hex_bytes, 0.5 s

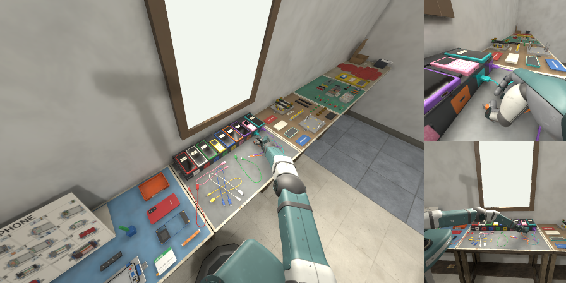R 334 810 682, -39 78 50, 78 -1 62, 5, tips 18 32 106, 18 62 108, 6 43 74. Base. Head 52 50. Camera 825, 0 77 64, 100 0 0

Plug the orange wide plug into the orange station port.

7E476481E8138007E9F2E800800800800800800800800800800800800800800
